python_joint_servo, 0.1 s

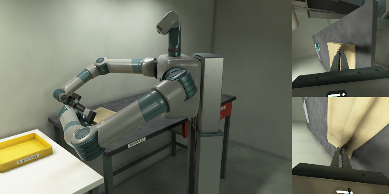R joints 93 31 -123 71 -93 110 -98, 605 -455 897, -43 -65 -62, 49 41 -77, 9. L joints 65 24 -78 97 120 -77 14, 429 -55 911, -63 -52 -57, 44 37 -82, 4. Torso joints 704. Base. Camera 301 1159 1432, -8 -96 -27, -100 9 -2
right.servo_j([1.619, 0.540, -2.152, 1.244, -1.623, 1.911, -1.712])
right.gripper.move(0.009)
left.servo_j([1.131, 0.421, -1.358, 1.685, 2.091, -1.339, 0.246])
left.gripper.move(0.004)
torso.move(0.704)
base.move(0.000, 0.000, 0.000)

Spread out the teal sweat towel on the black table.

right.servo_j([1.615, 0.538, -2.153, 1.240, -1.625, 1.909, -1.712])
right.gripper.move(0.004)
left.servo_j([1.125, 0.420, -1.360, 1.677, 2.089, -1.340, 0.236])
left.gripper.move(0.001)
